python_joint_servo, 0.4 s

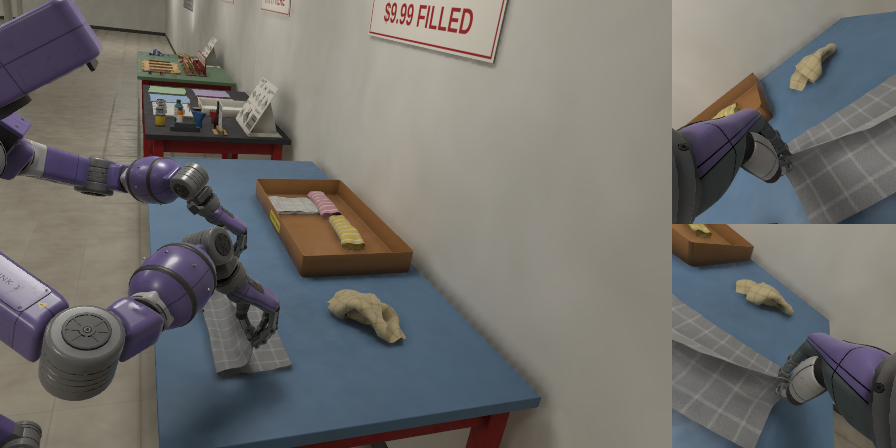R joints 90 41 -65 104 41 -80 56, 579 -142 83, -3 -1 -100, 100 0 -3, 0, tips 16 42 123, 22 54 125, 4 49 124, -13 47 122. L joints 81 46 -52 104 41 -78 46, 581 199 82, -3 0 -100, -100 0 3, 0, tips 15 -42 122, 21 -54 125, 4 -52 124, -12 -49 120. Torso joints 396. Base. Camera 373 -1010 694, 34 86 -37, 94 -32 12
right.servo_j([1.568, 0.717, -1.138, 1.809, 0.709, -1.389, 0.985])
right.gripper.move(0.000)
right.move_thumb(0.016, 0.042, 0.123)
right.move_index(0.022, 0.054, 0.125)
right.move_middle(0.004, 0.049, 0.124)
right.move_ring(-0.013, 0.047, 0.122)
left.servo_j([1.406, 0.799, -0.910, 1.809, 0.716, -1.364, 0.806])
left.gripper.move(0.000)
left.move_thumb(0.015, -0.042, 0.122)
left.move_index(0.021, -0.054, 0.125)
left.move_middle(0.004, -0.052, 0.124)
left.move_ring(-0.012, -0.049, 0.120)
torso.move(0.396)
base.move(0.000, 0.000, 0.000)

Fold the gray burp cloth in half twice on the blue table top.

right.servo_j([1.592, 0.628, -1.143, 1.590, 0.792, -1.360, 0.868])
right.move_thumb(0.017, 0.056, 0.117)
right.move_index(0.020, 0.045, 0.121)
right.move_middle(0.004, 0.046, 0.123)
right.move_ring(-0.013, 0.047, 0.121)
left.servo_j([1.461, 0.696, -0.931, 1.583, 0.782, -1.366, 0.692])
left.move_thumb(0.017, -0.053, 0.118)
left.move_index(0.020, -0.044, 0.121)
left.move_middle(0.004, -0.049, 0.123)
